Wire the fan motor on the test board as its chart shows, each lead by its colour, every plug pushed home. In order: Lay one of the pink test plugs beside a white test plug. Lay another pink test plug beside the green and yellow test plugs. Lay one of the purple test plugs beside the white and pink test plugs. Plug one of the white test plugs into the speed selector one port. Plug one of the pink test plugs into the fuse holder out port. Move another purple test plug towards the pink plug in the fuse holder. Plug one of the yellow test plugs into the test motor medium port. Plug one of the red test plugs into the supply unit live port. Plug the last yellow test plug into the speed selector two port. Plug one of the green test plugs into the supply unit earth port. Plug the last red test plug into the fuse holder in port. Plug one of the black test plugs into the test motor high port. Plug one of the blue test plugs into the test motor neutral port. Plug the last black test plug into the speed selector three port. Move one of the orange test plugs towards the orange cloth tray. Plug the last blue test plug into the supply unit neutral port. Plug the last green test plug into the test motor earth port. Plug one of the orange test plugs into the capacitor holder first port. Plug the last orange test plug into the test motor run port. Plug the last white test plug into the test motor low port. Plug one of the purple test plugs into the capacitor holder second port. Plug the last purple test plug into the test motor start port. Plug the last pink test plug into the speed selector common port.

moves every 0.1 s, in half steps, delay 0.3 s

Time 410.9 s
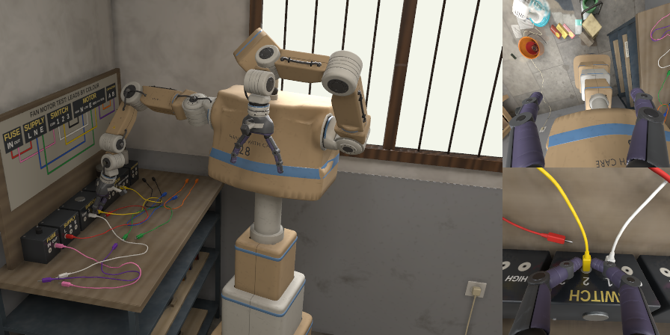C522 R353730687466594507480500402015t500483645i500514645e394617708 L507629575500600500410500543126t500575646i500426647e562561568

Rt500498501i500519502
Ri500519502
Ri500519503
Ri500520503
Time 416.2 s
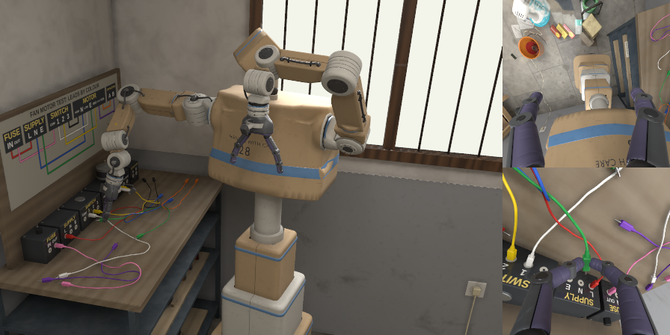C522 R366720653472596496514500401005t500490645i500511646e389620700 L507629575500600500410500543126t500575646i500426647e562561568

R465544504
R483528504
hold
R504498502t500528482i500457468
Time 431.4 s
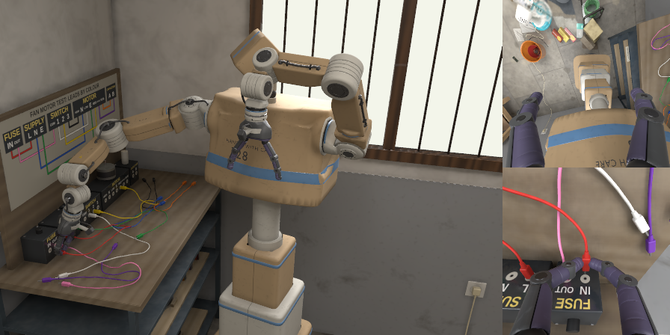C522 R344730611467594507480500402006t500488645i500511646e384637650 L505629563500600500410500543126t500575646i500426647e560561556

R477496505
R479494506
R487494505
Rt500517492i500475487
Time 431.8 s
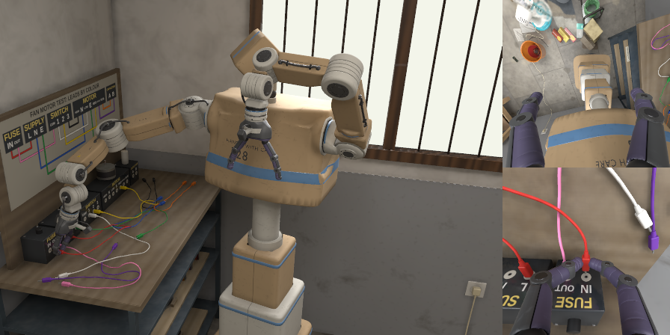C522 R341730612470595506479500402006t500488646i500510646e385637649 L505629563500600500410500543126t500575646i500426647e560561556

Rt500520490i500470483
Rt500524487i500466479
Rt500528483i500461472
R497498506t500531481i500457468
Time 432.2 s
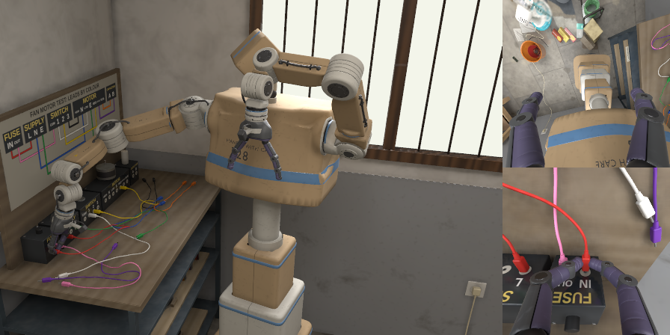C522 R338730612470595506479499402006t500488645i500510646e385637648 L505629563500600500410500543126t500575646i500426647e560561556

R493498507502498500500t500531479i500456465
R489498507t500531480
R489498507
R487498508500502502500
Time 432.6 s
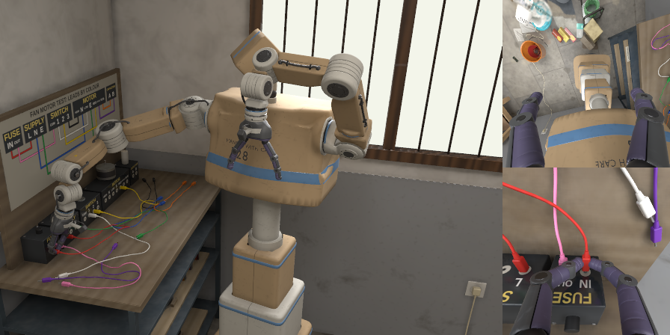C522 R338730612470595506479500402005t500489645i500510646e385637648 L505629563500600500410500543126t500575646i500426647e560561556

R483500510
R478500511
R478500511
R480502512
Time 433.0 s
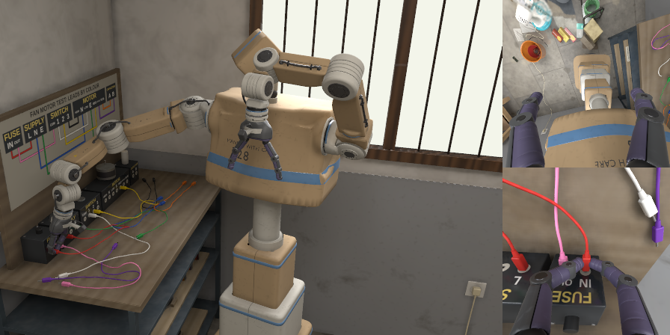C522 R337730612471595506480500402005t500489644i500511646e385637646 L506629563500600500410500543126t500575646i500426647e559561556

hold
hold
hold
R495500505
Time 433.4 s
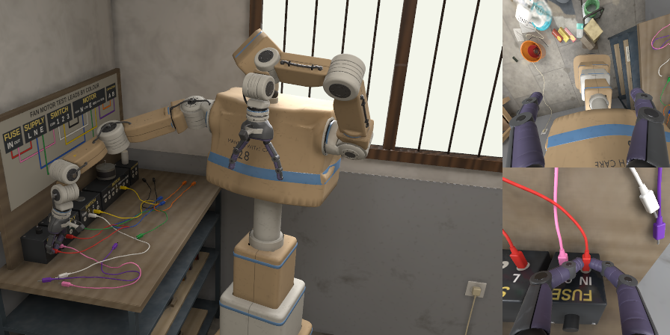C522 R336730612471596506480500402005t500489644i500510645e385637646 L506629563500600500410500543126t500575646i500426647e559561556

R508498501
R508498501
hold
hold
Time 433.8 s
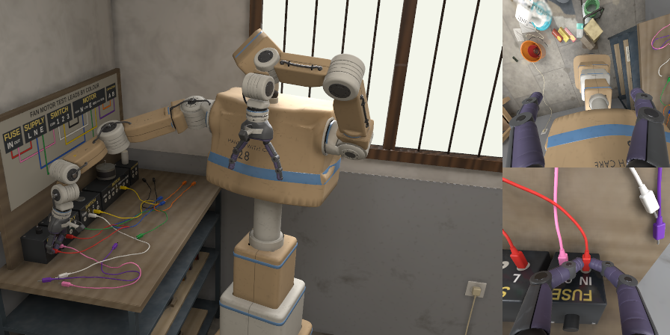C522 R337730612470595506480500402005t500489644i500510646e385637647 L506629563500600500410500543126t500575646i500426647e559561556

hold
Rt500529482i500458469
Rt500524487i500464477
Rt500513494i500480490
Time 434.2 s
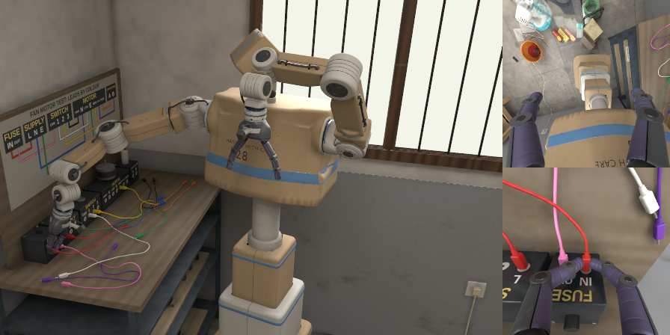C522 R337730612470595506479500402005t500489645i500510646e385637647 L505629563500600500410500543126t500575646i500426647e560561556

Rt500501500i500499500
Rt500498500i500501500
Rt500496500i500503500
Rt500489500i500511500
Rt500483500i500517500
Rt500487501i500513500
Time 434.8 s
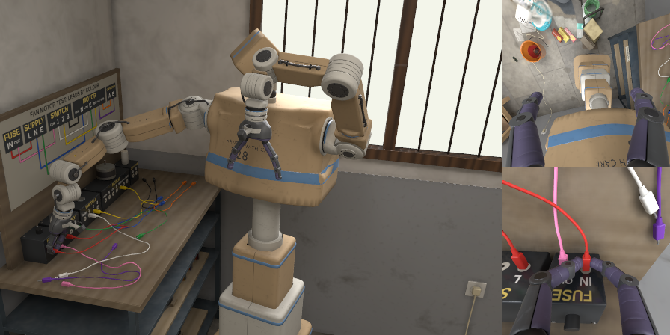C522 R337730612470595506479500402010t500487645i500513646e385637647 L505629563500600500410500543126t500575646i500426647e560561556

Rt500488501i500507500
Rt500489502
Rt500488502
Rt500487502
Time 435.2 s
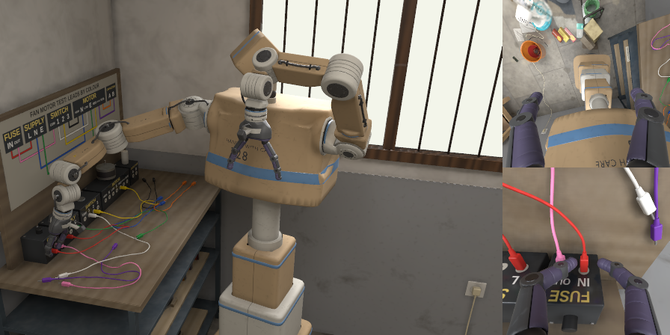C522 R337730611470595506479500402033t500478644i500527646e385637647 L505629563500600500410500543126t500575646i500426647e560561556

R505496511t500486502
R511486509t500486503
R519468508t500486503
R534454504500506500500t500486503
R549444498500514500500
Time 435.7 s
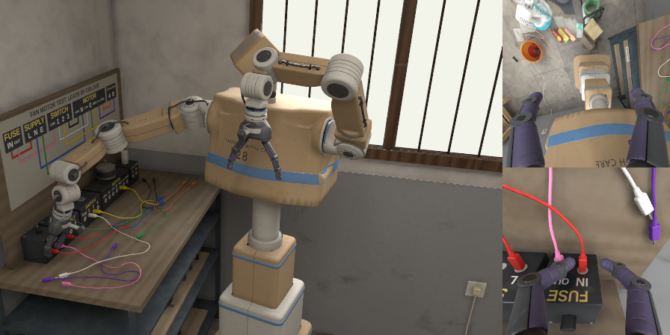C522 R337729611470595506479499402037t500475644i500528646e385636648 L505629563500600500410500543126t500575646i500426647e560560556

R554450488500532500500t500503499
R552470486500554500500t500509499e504490448
R548486486502560500500t500509499e509490439
R540492489502550500500e510494447
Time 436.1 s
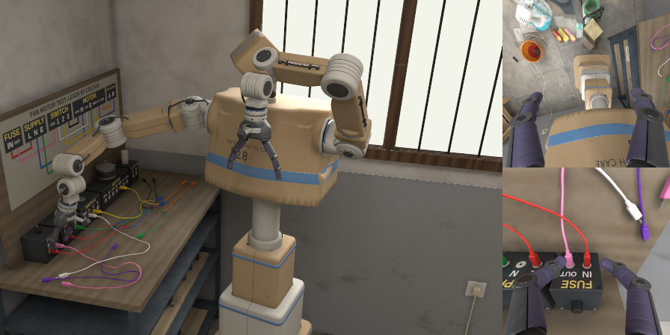C522 R345720611471595508472499404051t500461648i500528646e383633650 L505629564500600500410500543126t500575646i500426647e560561556

R529496495500534498500e508498467
Re504498484
hold
hold
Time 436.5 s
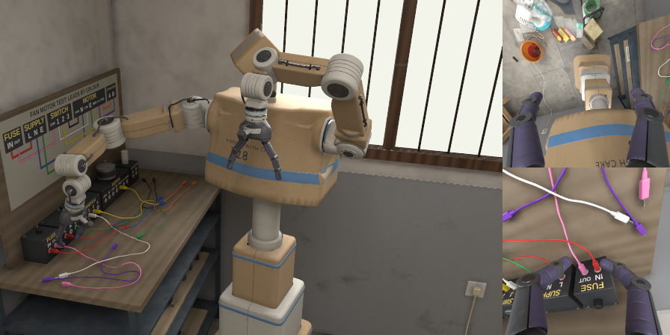C522 R354718608476595519438500422041t500471646i500528646e385631641 L505629563500600500410500543126t500575646i500426647e560560556

hold
hold
R504494500
R504494500
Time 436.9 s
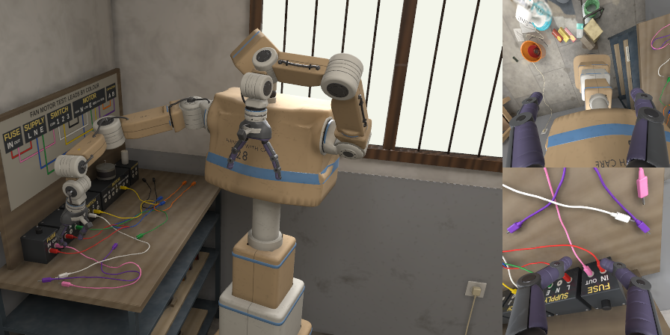C522 R354718609477595520435500424041t500471646i500528646e385631641 L505629564500600500410500543126t500575646i500426647e560560556

hold
R504496500
hold
hold
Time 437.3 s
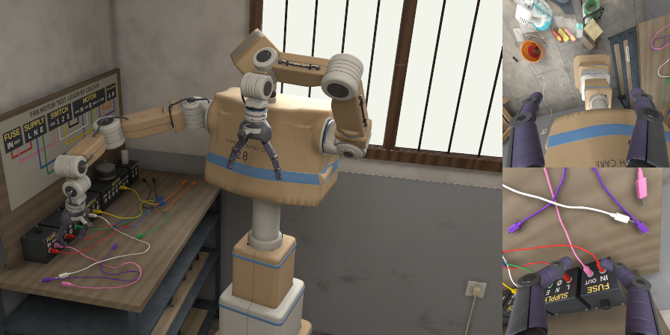C522 R355717608477595520435500424041t500471646i500528646e385631640 L505629563500600500410500543126t500575646i500426647e560560556

B499500500
B491497500
B477493499
B463490498
B455488498
B457488499
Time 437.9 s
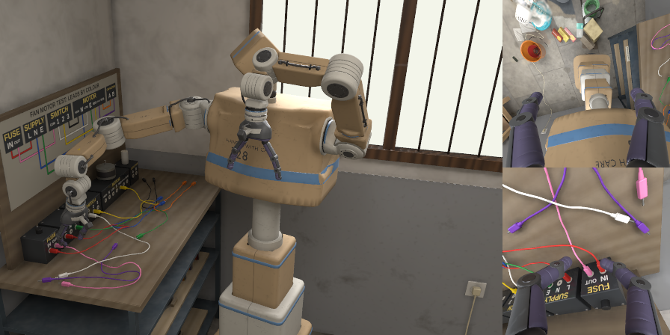C522 R355718610477595520435501424041t500471646i500528646e386631646 L505629565500600501410500543126t500575646i500426647e560560561

B465491499
B479495499
hold
hold
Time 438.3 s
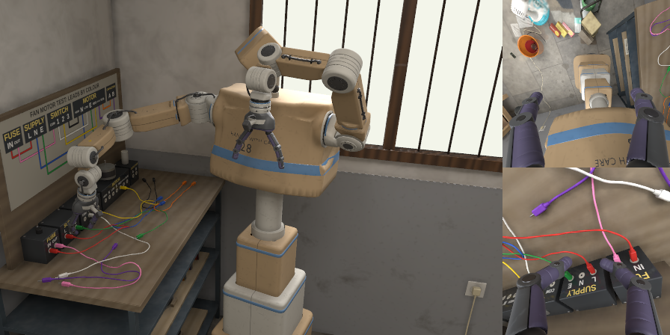C522 R359717632477595519435500424041t500471646i500528646e389631664 L509628587500600499410500544126t500575646i500426647e564560579

hold
hold
hold
hold
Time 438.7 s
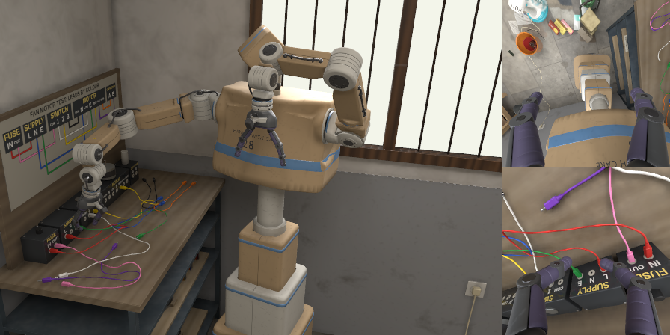C522 R359717633477595520435500424041t500471646i500528646e390631665 L509629587500600501410500544126t500575646i500426647e564561580

hold
hold
hold
hold
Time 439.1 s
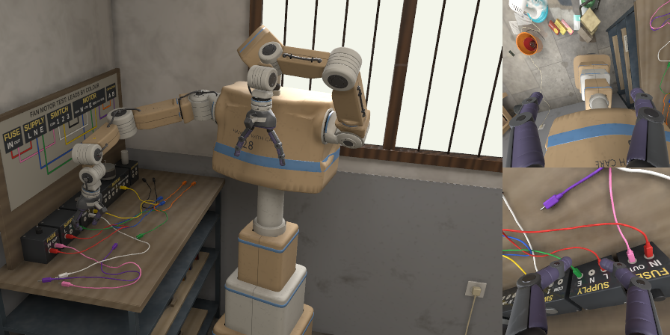C522 R359717634477595520435500424041t500471646i500528646e390631666 L510629589500600500410500544126t500575646i500426647e564560581

R507496531e493494525
R511496560e486482553
R514498588500502502500e484470571
R516498609502506502500e488466585
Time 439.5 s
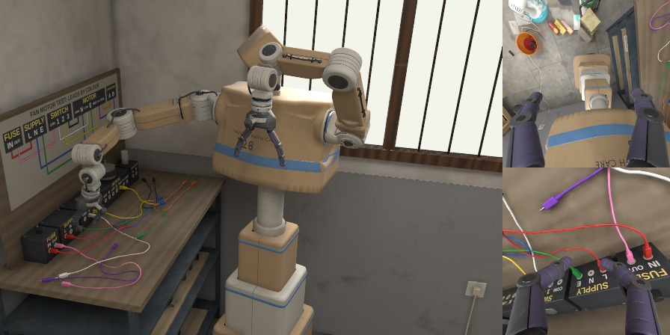C522 R359717634477595520435500424041t500471646i500528646e389630668 L509629588500600500410500544126t500575646i500426647e564560581

R519500615502508500500e496476590
R519500617502508500500
R519500617502508502500
R519498619504508502500
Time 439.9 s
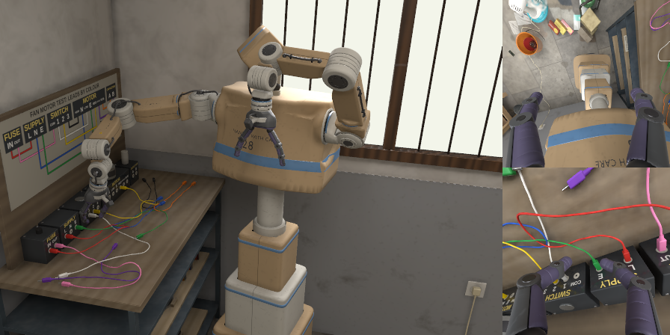C522 R362718655476595521433500426041t500471646i500528646e386624687 L509629588500600500410500544126t500575646i500426647e564560580

R517498617504506502500
R517498617502506502500
R517498615502508502500
R517498613504508502500
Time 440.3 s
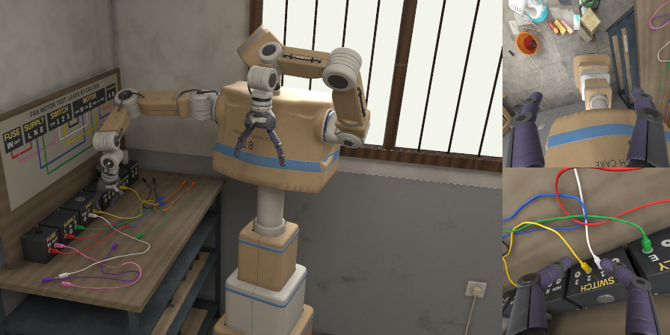C522 R365718681476594524429500430041t500471646i500528646e391621709 L509629588500600500410500544126t500575646i500426647e564561580

R517500617504508500500
R517500615502508502500e549478568
R517498615502506502500
R517498617502506502500
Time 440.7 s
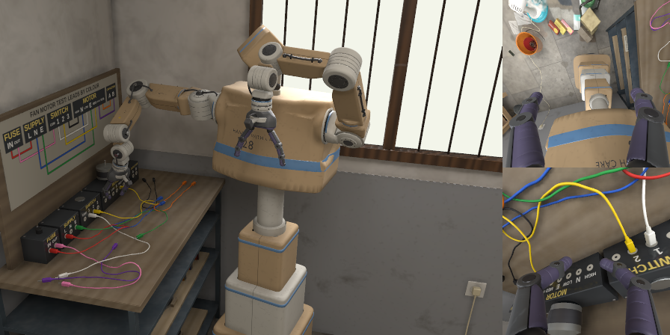C522 R369719706476593527425500434041t500471646i500528646e399615726 L509629588500600500410500544126t500575646i500426647e564561580

R517498615502508502500
R519500615502508502500e546486539
R517500615504506502500e544492535
R517498615502506502500
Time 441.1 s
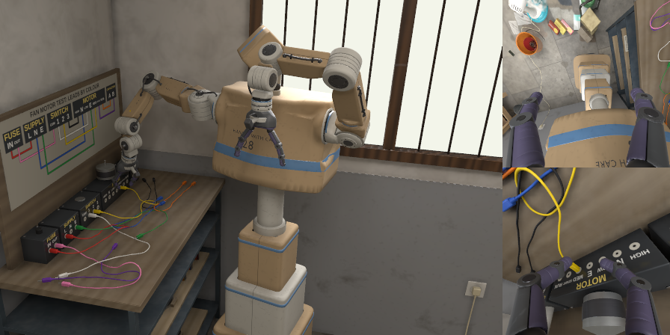C522 R372719732477592530421500438041t500471646i500528646e411610738 L510629588500600500410500544126t500575646i500426647e564561580

R519498617502508502500e541504529
R519498617504508502500e537508524
R517502613502506502500e530516520
R516506609502504502500
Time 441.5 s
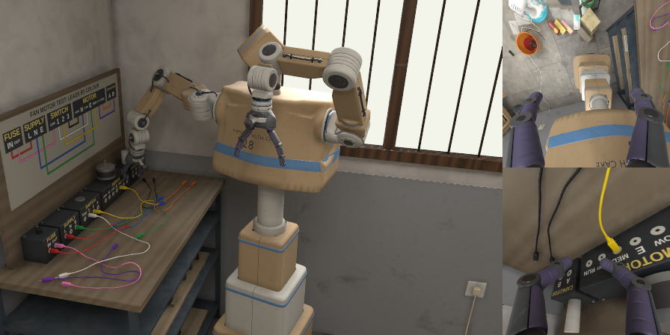C522 R375720758477592533418500443041t500471646i500528646e421608745 L509629588500600500410500544126t500575646i500426647e564561580

R513520580e515540512
R509530545502502500500e513548510
R506520519
hold
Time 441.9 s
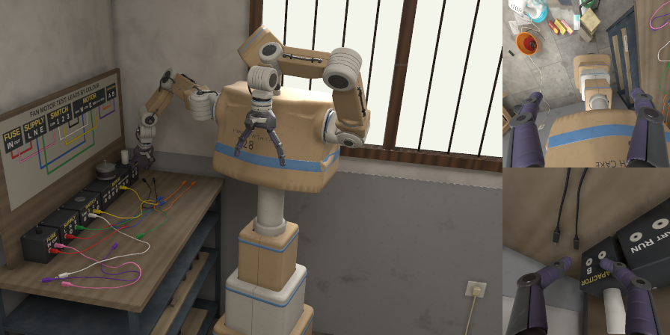C522 R378722782478591535416500446041t500471646i500528646e426614749 L510629588500600500410500544126t500575646i500426647e564561580

hold
hold
hold
hold
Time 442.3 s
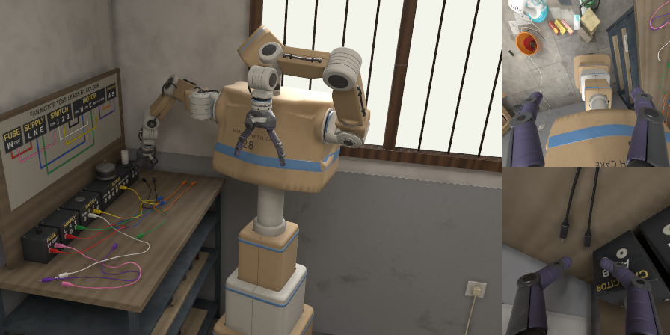C522 R379726785478591536415500447041t500471646i500528646e427618750 L510629588500600500410500544126t500575646i500426647e564561580

R500498500
R500500500
hold
hold
hold
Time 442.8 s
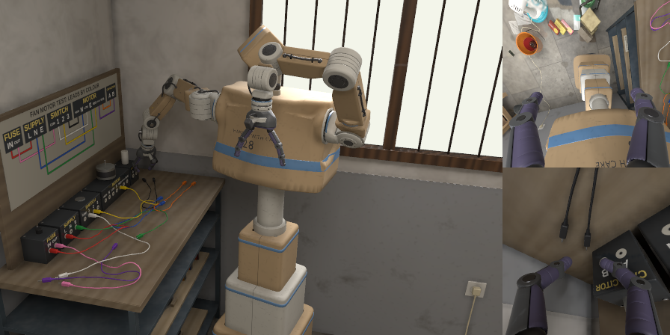C522 R378726785478591536415500447041t500471646i500528646e427618749 L510629588500600500410500544126t500575646i500426647e564561580

R504512498500502502500t500506500i500495500e506524503
R504528498e512542503
R504536498500502502500t500506500e510552501
R504536498500502500500t500506500i500496500e504550496
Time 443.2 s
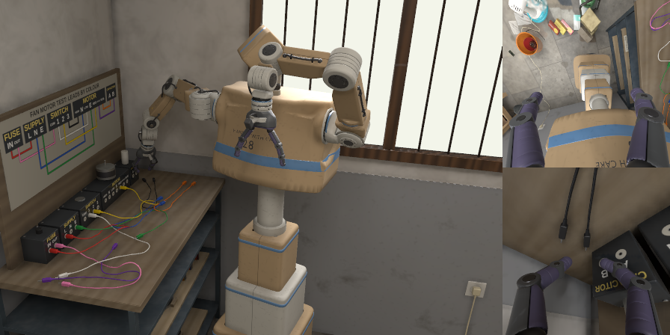C522 R379728785478591536415500447039t500472646i500527646e428620750 L510629588500600500410500544126t500575646i500426647e564561580

R504532498500502500500t500506500i500496500e503544494
R502522498t500506499i500496500e505534494
R504512500t500506500i500496500e502522496
R504506500t500505500i500496500e500516498
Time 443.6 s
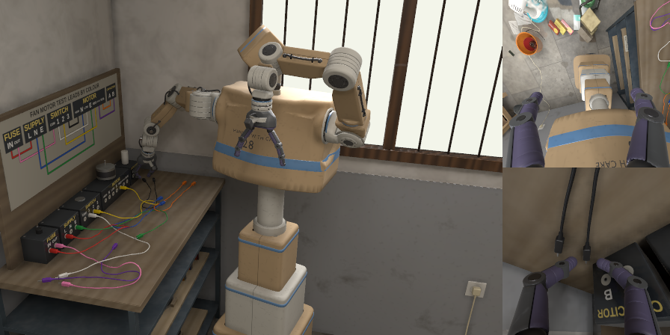C522 R379736785478591536414499449025t500481646i500522646e430630749 L510629588500600500410500544126t500575646i500426647e564561580

Rt500505500i500496500
Rt500505500i500496500
Rt500505500i500496500
Rt500505500i500495500
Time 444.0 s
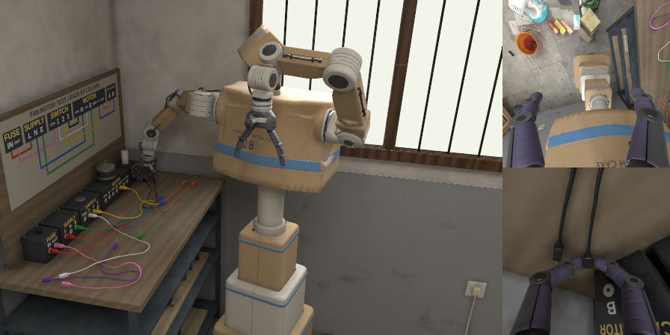C522 R379738785478591536414500449014t500487646i500517646e431633749 L510629588500600500410500544126t500575646i500426647e564561580

Rt500506497i500490496
Rt500519489i500472485
Rt500530480i500458471
Rt500532478i500456467
R500492498i500455467
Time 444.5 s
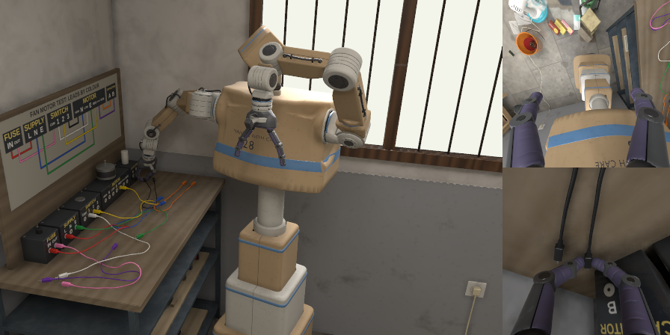C522 R379738785478591536414500449008t500490646i500514646e430633749 L510629588500600500410500544126t500575646i500426647e564561581

R500470498
R502444496500498500500t500526484i500461474e513462514
R502422482500490500500t500520489i500467482
R499412460500480500500t500517492i500472486
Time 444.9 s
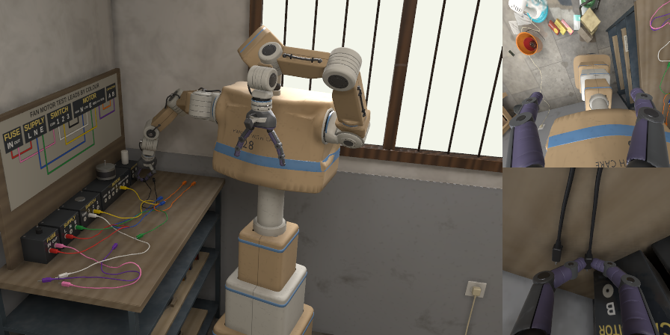C522 R379737785478591536414500449005t500492644i500514646e431631750 L509629588500600500410500544126t500575646i500426647e564561580

R494436429502472502500t500520489i500468482
R493468405502466502500t500524486i500464478
R490488394500464500500t500527483i500460473
R488496392500464502500t500526484i500461475
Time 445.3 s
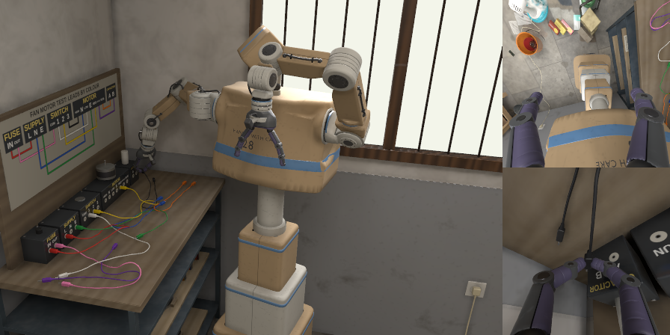C522 R378721779474590534420500440006t500491645i500514646e436617753 L510629588500600500410500544126t500575646i500426647e564561580

R490498392500464502500t500523487i500465479
R491498390500464502500t500517491i500472485
R490498392502464502500t500514493i500477489
R490498392502464502500e470510484
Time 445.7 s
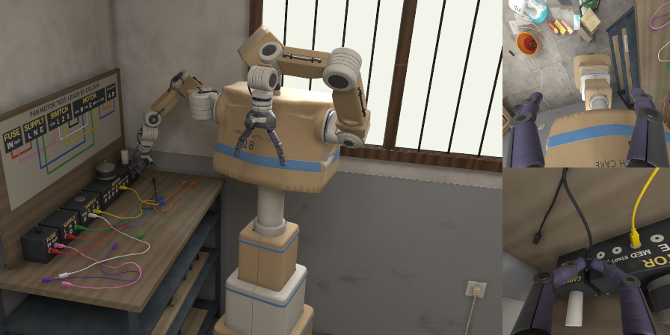C522 R375719755465590527439500421005t500492645i500514646e433614752 L509629588500600500410500544126t500575646i500426647e564561581

R490496390500464502500e466514484
R488498392500464502500e456514479
R481512399500472502500e444524465
R476528413498482500500e434530458
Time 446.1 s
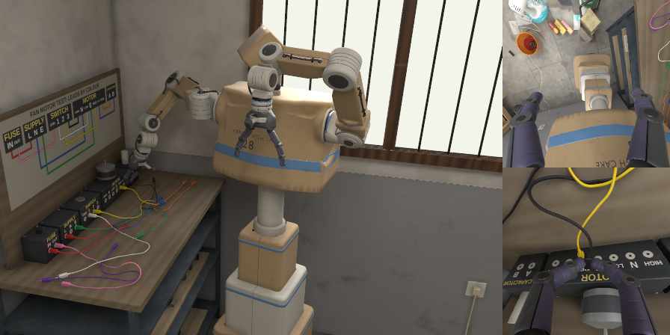C522 R372719731457589517463500407006t500491645i500514646e426615749 L509629588500600500410500544126t500575646i500426647e564560580

R474540449498492500500e448532462
R478544485t500516492i500474487
R490526501t500519490i500470484
Rt500523487i500466479
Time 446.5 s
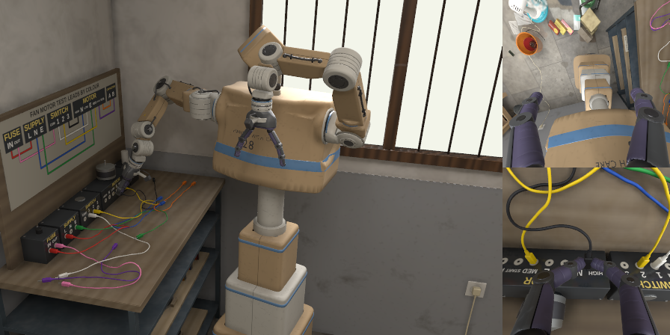C522 R367724710454589509480500402006t500491645i500514646e414622741 L509629588500600500410500544126t500575646i500426647e564561580

R504496502t500522488i500467480
Rt500516492i500474487
Rt500514493i500477489
hold
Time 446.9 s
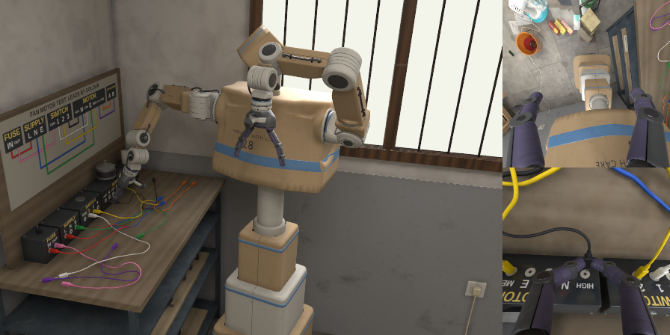C522 R365729709454589509481499402006t500491645i500513646e411623739 L510629588500600500410500544126t500575646i500426647e564561580

R502496502
hold
hold
hold
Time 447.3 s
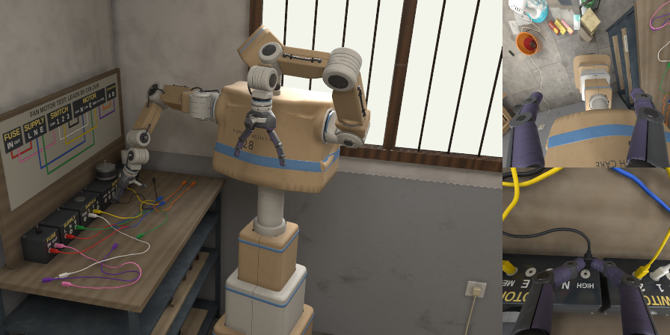C522 R365729710454589509480499402006t500491645i500514646e411623739 L509629588500600500410500544126t500575646i500426647e564561580

R494496503500502496500
R485496506501502492500
R479496508501502494500
R477496507
R483496504
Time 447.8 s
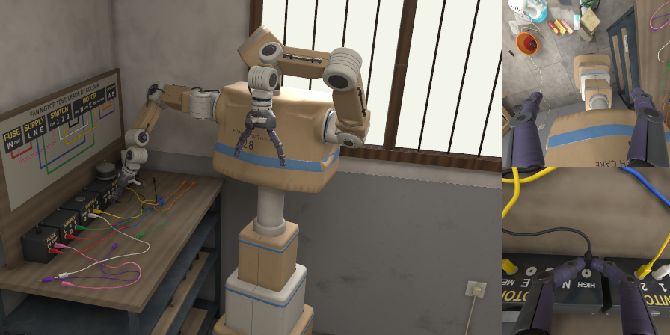C522 R363729710457590509480500402006t500491645i500514646e410623738 L510629588500600500410500544126t500575646i500426647e564561580

R489498505t500516492i500474487
R489498505t500519490i500470484
R490500503t500523487i500466479
R487498505t500525485i500462475
